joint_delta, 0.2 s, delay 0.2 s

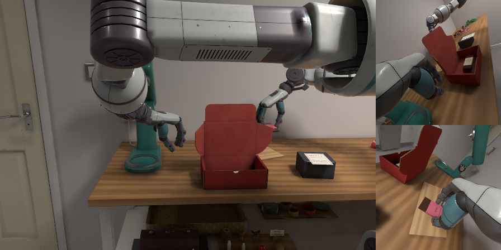R joints 82 18 -82 81 96 -59 -39, 665 166 153, 1 0 -100, -8 100 0, 40, tips 22 26 153, 30 87 154, 6 86 154. L joints 80 105 -101 100 157 -48 -99, 401 601 150, 20 -24 -95, -60 74 -31, 15, tips 21 -40 154, 30 -76 154, 6 -76 154. Torso joints 562. Base. Camera -644 579 506, 97 -2 -26, -3 -100 -1

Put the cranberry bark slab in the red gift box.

R545553467697328548894485t501515497i500492498m500494498 L500500501501499500501501t500501499i500499501m500500500 B500500500
